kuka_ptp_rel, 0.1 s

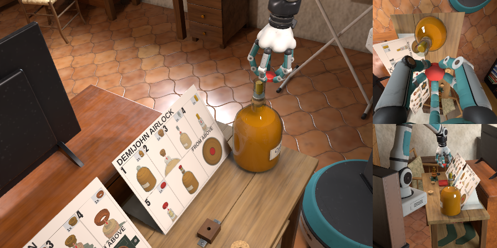R joints -9 12 108 1 51 -73, 575 81 411, 15 3 -99, 16 99 5, 40, tips 0 -28 146, 26 -9 146, 16 23 146, -16 23 146, -27 -9 146. Torso joints 785. Base. Camera 887 903 1033, -5 -73 -68, -98 16 -10

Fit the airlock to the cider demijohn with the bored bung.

PTP_REL {A1 1.39, A2 1.09, A3 -2.64, A4 -0.02, A5 3.72, A6 -0.08}
GRIP(24.9)
